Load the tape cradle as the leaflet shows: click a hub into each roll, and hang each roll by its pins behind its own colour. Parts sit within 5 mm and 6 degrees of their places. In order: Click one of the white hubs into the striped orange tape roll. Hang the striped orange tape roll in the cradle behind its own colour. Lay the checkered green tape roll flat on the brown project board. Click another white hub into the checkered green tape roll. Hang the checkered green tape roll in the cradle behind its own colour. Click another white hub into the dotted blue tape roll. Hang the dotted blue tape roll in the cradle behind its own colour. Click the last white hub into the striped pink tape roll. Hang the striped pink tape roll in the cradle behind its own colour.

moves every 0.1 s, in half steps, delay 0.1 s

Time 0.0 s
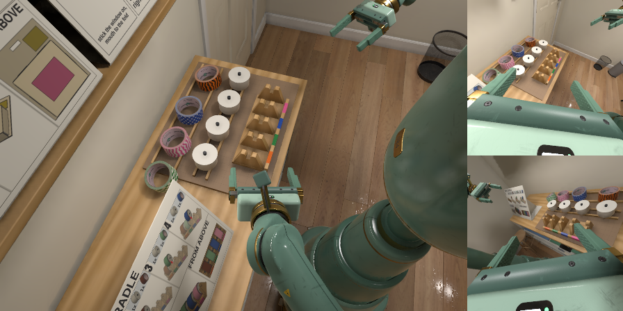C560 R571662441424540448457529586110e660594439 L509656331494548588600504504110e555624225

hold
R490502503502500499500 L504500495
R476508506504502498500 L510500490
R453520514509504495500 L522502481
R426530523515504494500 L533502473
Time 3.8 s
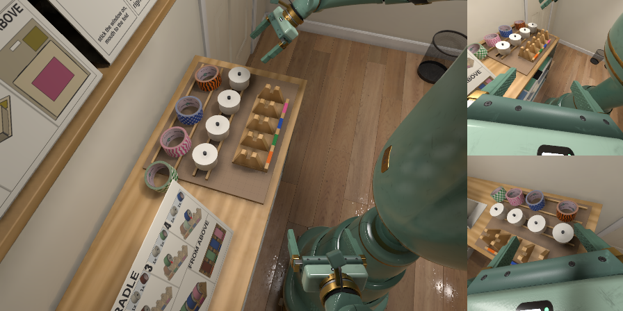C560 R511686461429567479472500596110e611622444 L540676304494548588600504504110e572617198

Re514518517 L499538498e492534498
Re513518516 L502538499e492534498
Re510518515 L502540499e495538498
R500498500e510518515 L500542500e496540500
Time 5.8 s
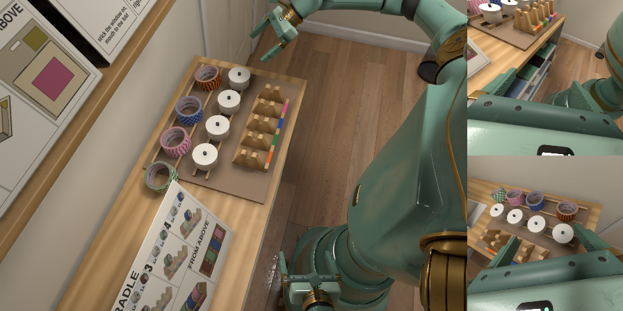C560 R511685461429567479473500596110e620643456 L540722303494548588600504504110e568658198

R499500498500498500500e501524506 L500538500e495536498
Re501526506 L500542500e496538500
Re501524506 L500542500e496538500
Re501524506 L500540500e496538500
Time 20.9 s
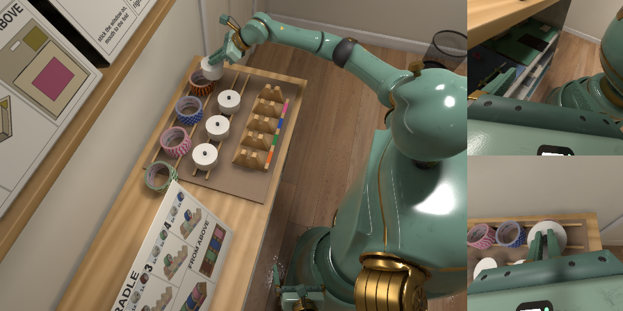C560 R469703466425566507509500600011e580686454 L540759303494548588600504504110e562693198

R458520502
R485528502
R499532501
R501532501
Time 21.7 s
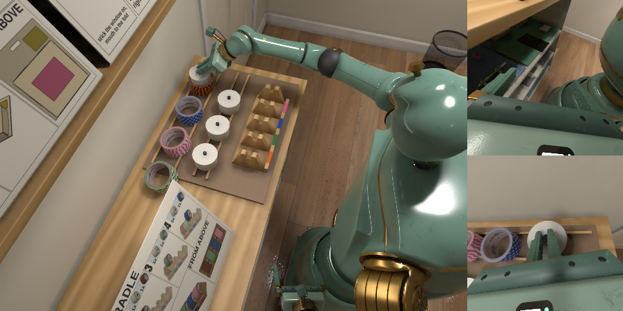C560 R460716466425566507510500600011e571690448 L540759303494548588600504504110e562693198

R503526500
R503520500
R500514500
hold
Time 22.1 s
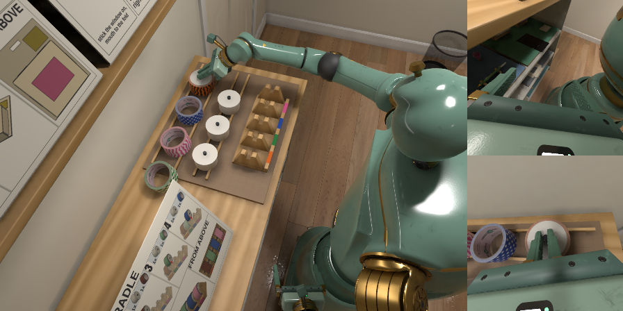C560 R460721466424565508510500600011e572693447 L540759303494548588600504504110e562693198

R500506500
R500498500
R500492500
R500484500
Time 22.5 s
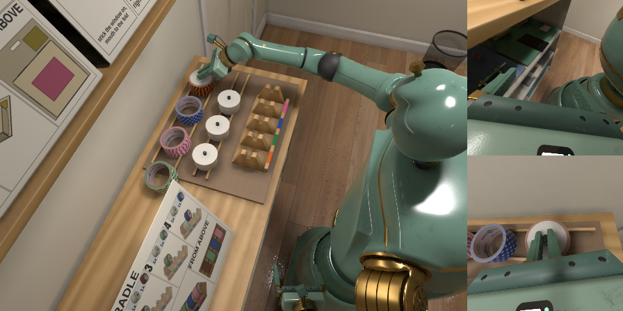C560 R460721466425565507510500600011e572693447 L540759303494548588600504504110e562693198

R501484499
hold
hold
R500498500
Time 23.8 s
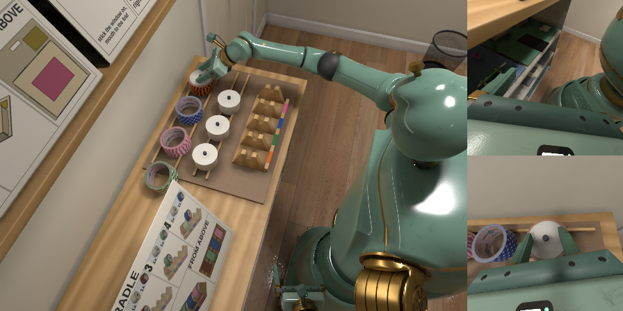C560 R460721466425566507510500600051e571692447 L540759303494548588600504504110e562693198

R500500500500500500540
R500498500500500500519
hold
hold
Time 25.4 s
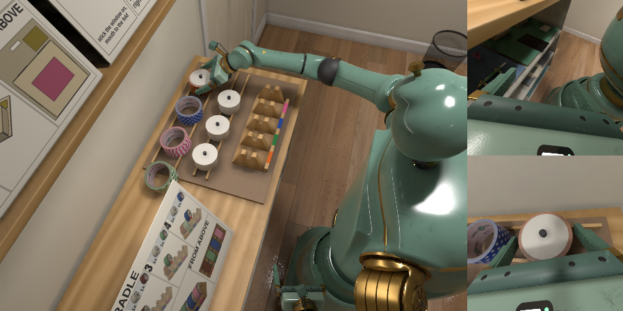C560 R459728466422563507509501600110e573697445 L540759303494548588600504504110e562693198

R500498500500500500460
R500498500500500500460
R500498500500500500460
R500498500500500500490
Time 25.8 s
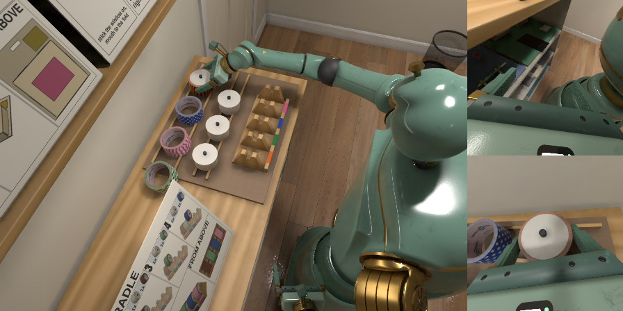C560 R459728466422562507509501600094e573697445 L540759303494548588600504504110e562693198

R501498499500500500490
R501498499500500500490
hold
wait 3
R500482500
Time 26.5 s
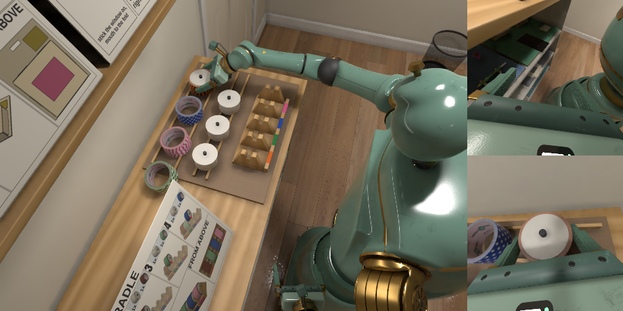C560 R459728466422563507510501600094e573697445 L540759304494548588600504504110e562693198

R500462500
R500430500
R503412497499502499500
R511426483487510494500
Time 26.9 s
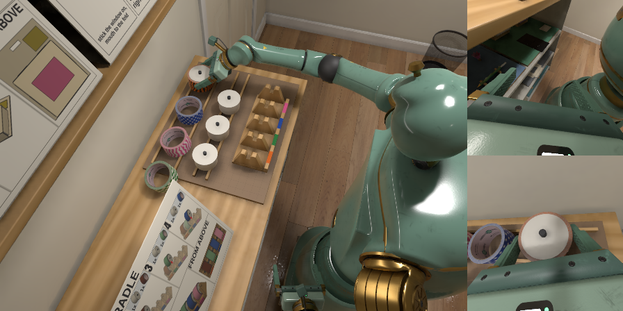C560 R459721466422563507510501600094e572694447 L540759304494548588600504504110e562693198

R520456464474518490500
R525478455470520489500
R527486449468520487500
R529488448470520486500
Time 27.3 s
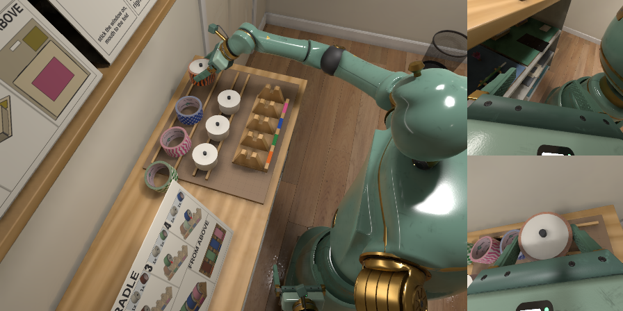C560 R463710460427568506521515597094e573689449 L540759303494548588600504504110e562693198

R530488446470522486500
R529490445468522487500
R527490446468520487500
R527488446467520486500
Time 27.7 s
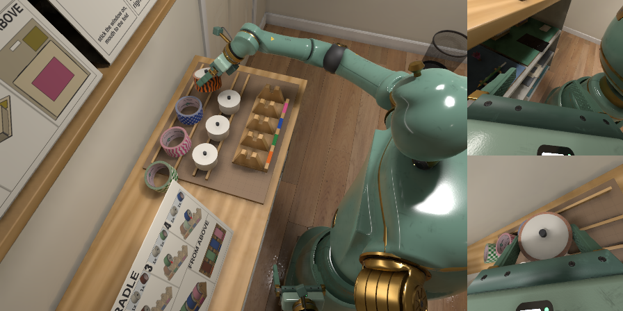C560 R468707449434575500538533586094e574688450 L540759303494548588600504504110e562693198

R529488445467522486500
R530488443468522487500
R529488445468520487500
R529486445467520486500
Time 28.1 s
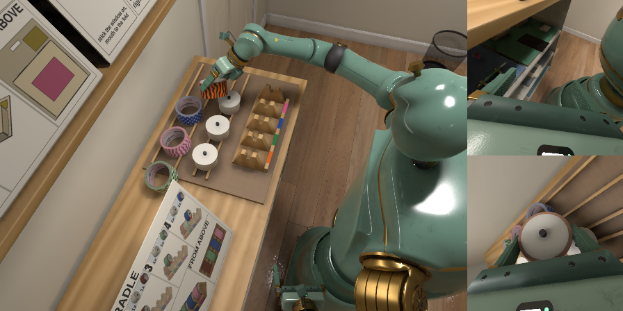C560 R474705437440580492554548569094e575688450 L540759303494548588600504504110e562693198

R527488444467520486500e494512492
R527488444468520487500
R529488445470520486500
R529486445470522486500
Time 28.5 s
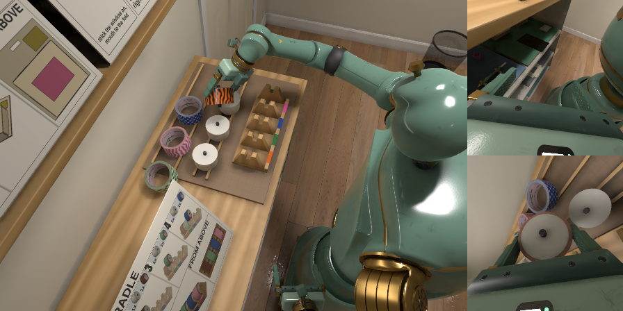C560 R480703425445582481568556548094e574690449 L540759303494548588600504504110e562693198

R527486444468522487500
R526486445467520486500
R527486446468520487500
R529486445468520487500
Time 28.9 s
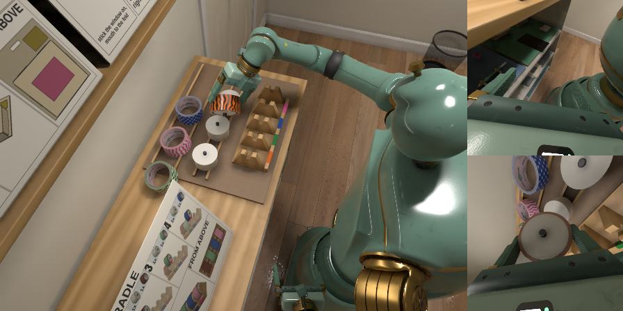C560 R486700414449581471579557522094e573692448 L540759303494548588600504504110e562693198

R532488448468520487500
R537494450468520487500
R545504451468520487500
R552512455470520486500
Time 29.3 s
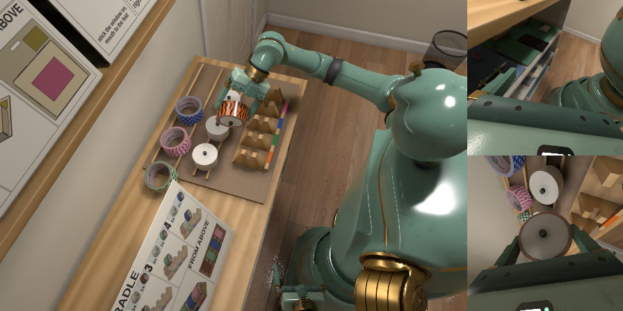C560 R492698402451577460585552496094e575698445 L540759303494548588600504504110e562693198

R556518462473518488500e537554483
R548520474478514491500
R533518484487508494500
R517508494494504497500
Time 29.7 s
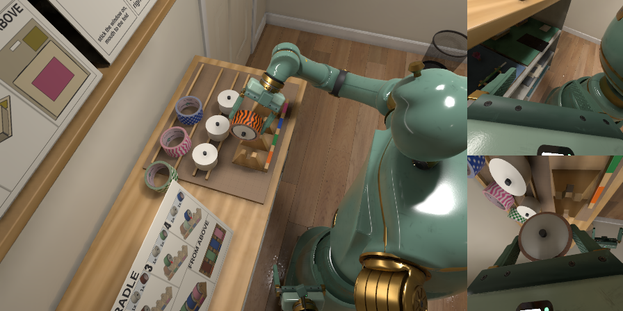C560 R503702394450572452587543475094e582709442 L540759303494548588600504504110e562693198

R506502497
R501500499
hold
hold
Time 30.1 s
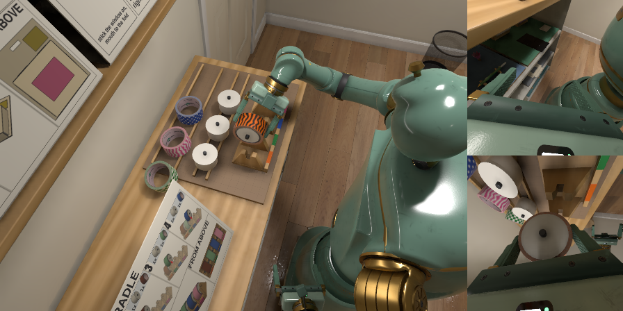C560 R505703393450571451587541472094e584710442 L540759303494548588600504504110e562693198

hold
R504506498
R510514495
R511518494
R510518495
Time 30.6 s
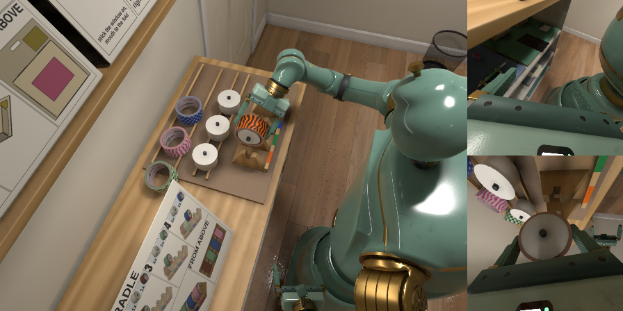C560 R506705393450571451587541472094e585711441 L540759303494548588600504504110e562693198

R506520497
R503520500
R501524499
R501526496
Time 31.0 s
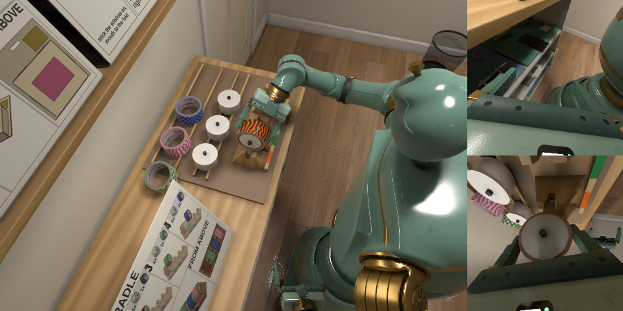C560 R507710392450571451587541472094e588714440 L540759303494548588600504504110e562693198

R501520496
R500510497
hold
hold
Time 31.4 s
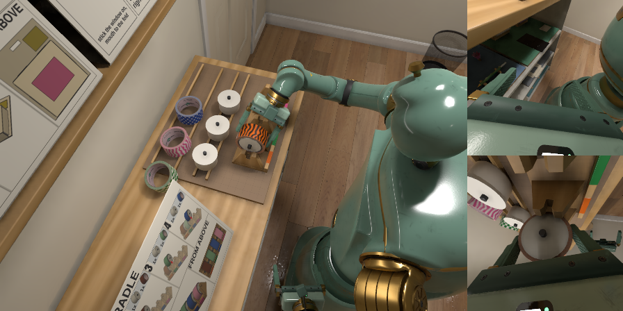C560 R507714391450571451587541472094e590716439 L540759303494548588600504504110e562693198

hold
R501516501
R501532501
R501536501
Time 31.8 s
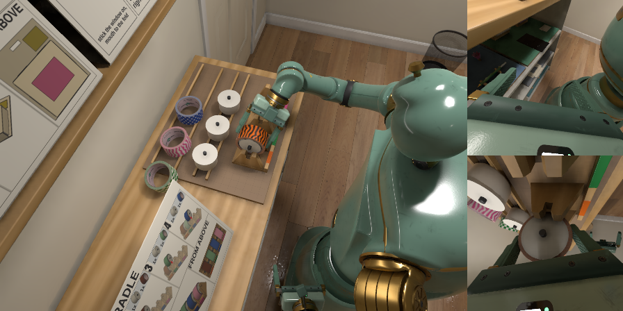C560 R507717391451572451587541472094e591716439 L540759303494548588600504504110e562693198

R501532501
R501526501
R501520501
R501516501
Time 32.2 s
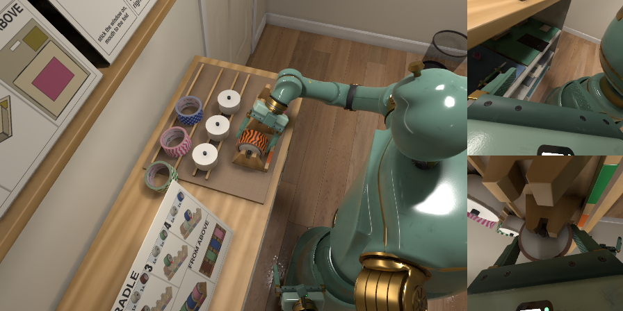C560 R507723392451571450587541472094e595719437 L540759303494548588600504504110e562693198

R501514501
R502508504
R503502506
R503500506
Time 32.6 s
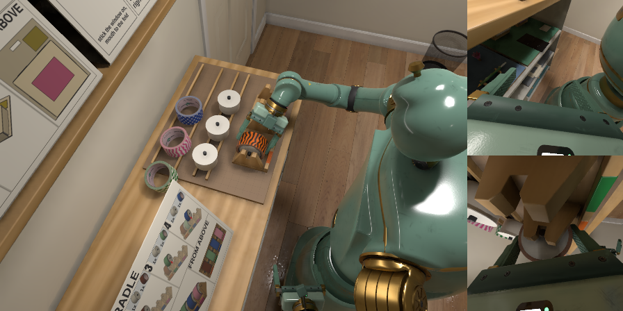C560 R507726392451571450587541472094e596720436 L540759303494548588600504504110e562693198

hold
R500500500
R498500496
hold
hold
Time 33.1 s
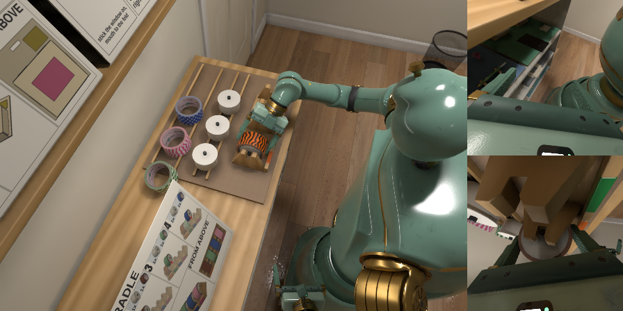C560 R507726392450571450587541472094e597720436 L540759304494548588600504504110e562693198

hold
R501500499500500500516
hold
hold
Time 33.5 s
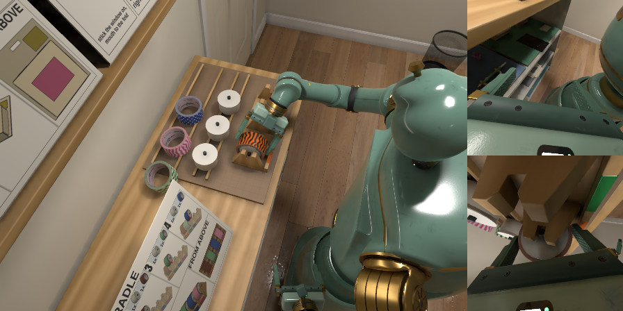C560 R507726392450571450587541472110e597720436 L540759304494548588600504504110e562693198

hold
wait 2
R504484501500498500500
R510466504504496501500
R519440509510488507500
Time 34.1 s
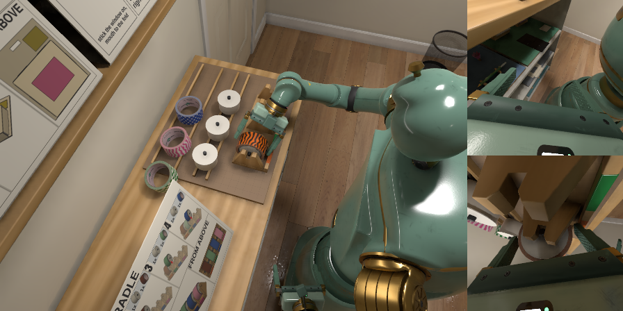C560 R507725392451571450587541473110e596720436 L540759303494548588600504504110e562693198

R525420512515480511500
R523414510520476513500
R516420506522474515500
R501432501522472515500e460452523
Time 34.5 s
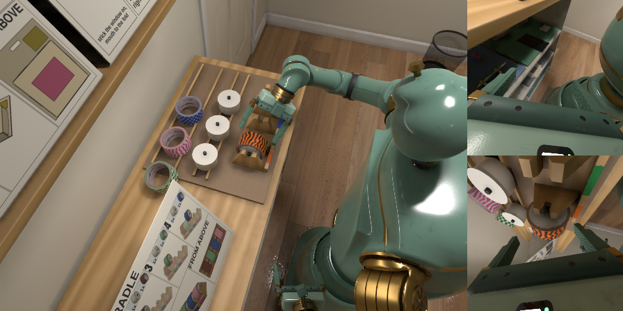C560 R512710394452573452586549488110e593711444 L540759304494548588600504504110e562693198

R489446498523472516500
R476464491523472516500
R465478485523472516500
R452490481522472515500
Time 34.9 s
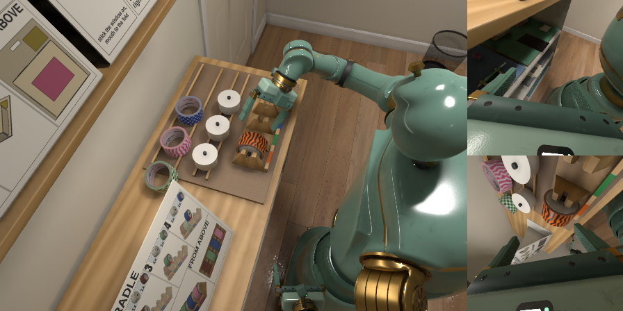C560 R510698393453576456580558515110e584701448 L540759303494548588600504504110e562693198

R444498478522472515500
R442504477523474516500
R441506476523474516500
R440504477522474517500
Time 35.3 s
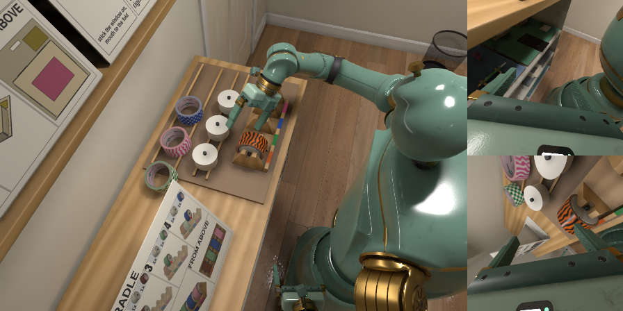C560 R499697389454579460568561541110e573695446 L540759303494548588600504504110e562693198

R440504477522474517500
R440506477522474517500
R440506477523472516500
R438504476523472516500
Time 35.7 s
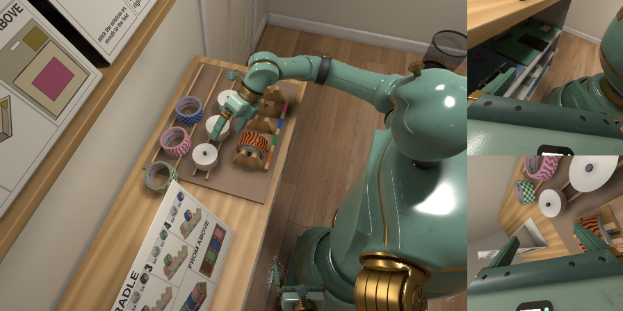C560 R485699384452580464551558563110e562691441 L540759303494548588600504504110e562693198

R438504476522474517500
R438506476522474517500
R440506477522474517500
R441504476522474517500
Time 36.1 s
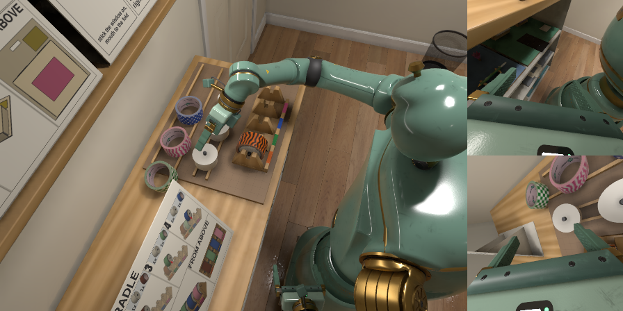C560 R472700380451581468529550581110e553687435 L540759303494548588600504504110e562693198

R439504474522474517500
R438504476522472517500
R438506476522472517500
R438506476522474517500
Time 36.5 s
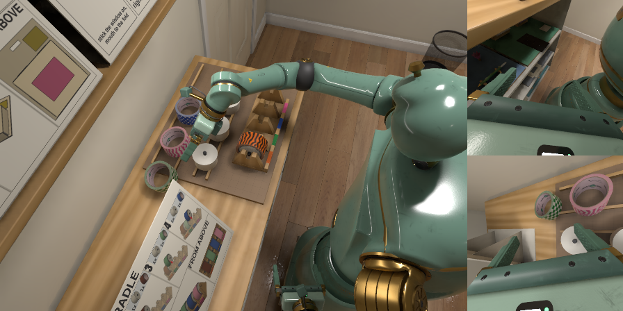C560 R459701375447580472506537593110e545682427 L540759303494548588600504504110e562693198

R439504474522474517500
R441506476525474517500
R441508476523474519500
R445518477522474517500
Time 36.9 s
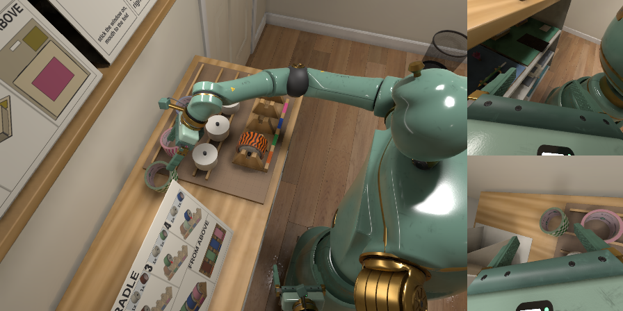C560 R446702370444579475484519597110e538678416 L540759303494548588600504504110e562693198

R452526481521474516500
R463540485521474516500
R471550487521476516500
R483548492516482512500
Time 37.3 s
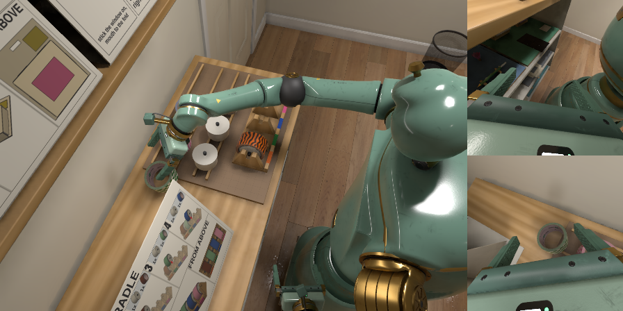C560 R435707366440577477464500593110e534677406 L540759303494548588600504504110e562693198

R493536496509488508500
R500520500
R501508501
hold
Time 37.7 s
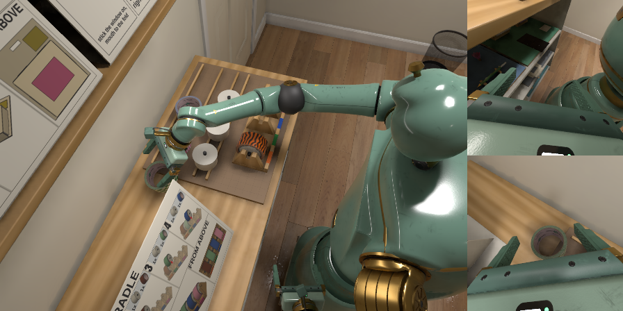C560 R432715365438575477455490589110e534681404 L540759303494548588600504504110e562693198

R501500499
hold
hold
R499508499503500500500
R496520496
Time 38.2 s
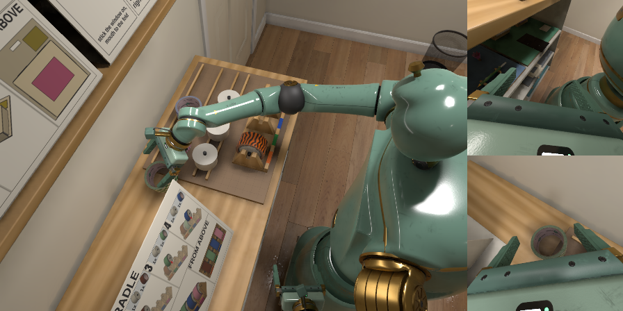C560 R433715365438575477455490589110e534681404 L540759303494548588600504504110e562693198

R494536495504498498500
R496548499504498498500
R502550504
R506542508
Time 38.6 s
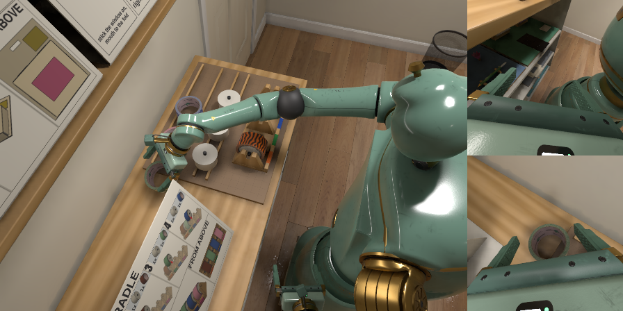C560 R431722364439576478454488588110e534683400 L540759303494548588600504504110e562693198

R508532510
R507522507
R504512504
R501504501
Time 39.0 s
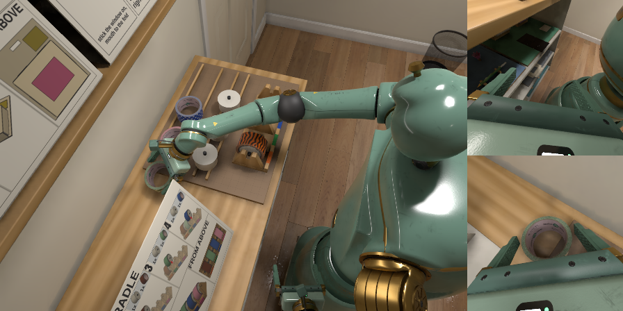C560 R432730366439576479454488588110e535687400 L540759303494548588600504504110e562693198

hold
R501498499500500500460
R501498499500500500460
R500500500500500500460
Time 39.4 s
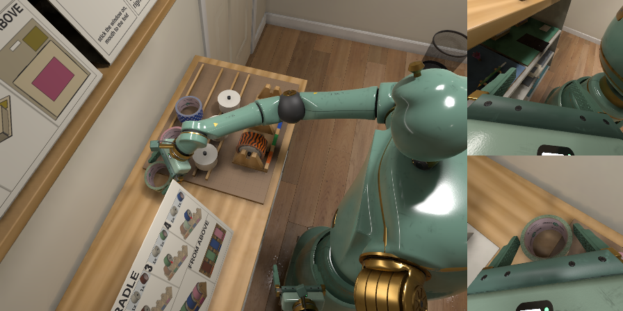C560 R433731366439576479454488588093e535687401 L540759303494548588600504504110e562693198

R500500500500500500490
R501500501500500500490
R501500501500500500490
hold
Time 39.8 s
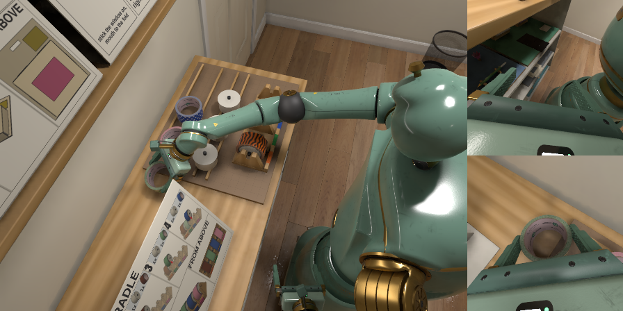C560 R433731366438576478454488588093e535687401 L540759303494548588600504504110e562693198

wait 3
R500484500e500500500
R501462501500502500500
R500430506499508504500
R501408517496514507500
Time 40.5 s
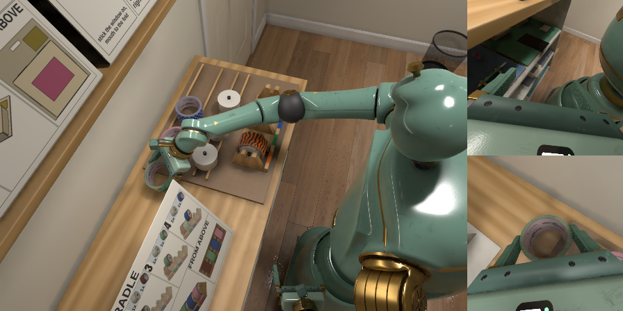C560 R433727366439576479455488588093e535687401 L540759303494548588600504504110e562693198

R509408543495518509500
R516422571493518510500
R523450594492518509500
R526476605493516507500
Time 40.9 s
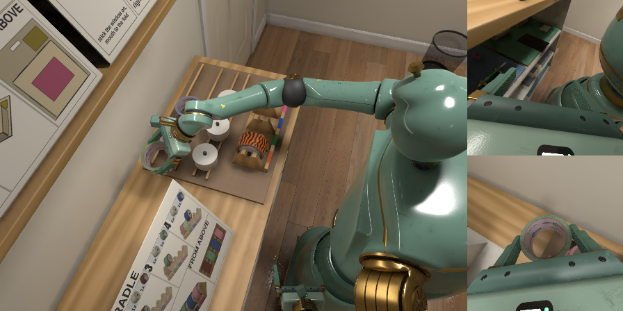C560 R435709375431571484466488593093e537682413 L540759303494548588600504504110e562693198

R528492612495514506500
R528500612496512504500
R529504613497512506500
R531504612496512507500
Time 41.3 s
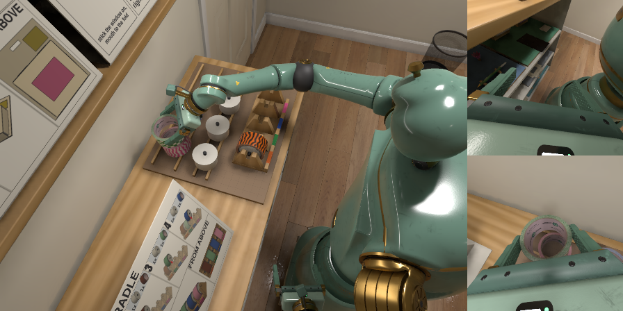C560 R441706398427567489477491597093e547684429 L540759303494548588600504504110e562693198

R529504611495512506500e553520549
R528504612496512504500
R529504611497512506500
R529502611496514507500
